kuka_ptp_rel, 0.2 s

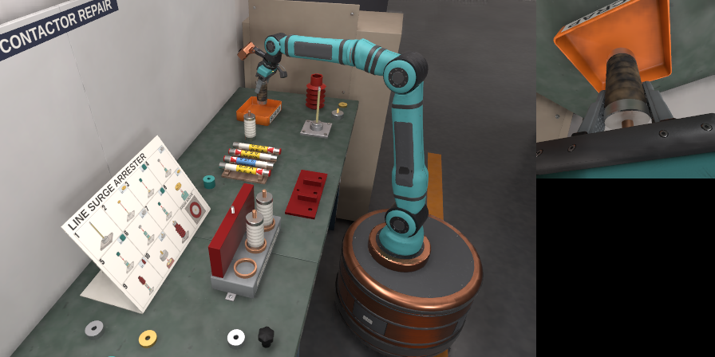R joints 40 8 89 4 62 -11, 650 -476 138, 32 -18 -93, 50 86 0, 48. Camera 642 1196 878, -1 -80 -60, -100 2 -1

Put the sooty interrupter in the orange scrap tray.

PTP_REL {A1 0.04, A2 0.08, A3 0.11, A4 0.03, A5 -0.19, A6 -0.06}
GRIP(37.5)
